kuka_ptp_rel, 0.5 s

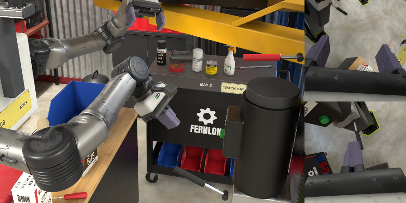R joints 95 21 -81 104 -123 92 -78, 577 -18 1512, 64 3 -76, -27 -93 -26, 0. L joints 67 67 -18 112 -61 86 5, 422 321 1676, 35 -75 -56, -79 -56 25, 94. Torso joints 697. Camera 744 -933 2062, -21 86 -46, 97 24 0

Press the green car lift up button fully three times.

R: PTP_REL {A1 1.71, A2 -6.28, A3 -5.31, A4 -9.37, A5 0.82, A6 -3.41, A7 -19.14}
R: GRIP(0.4)
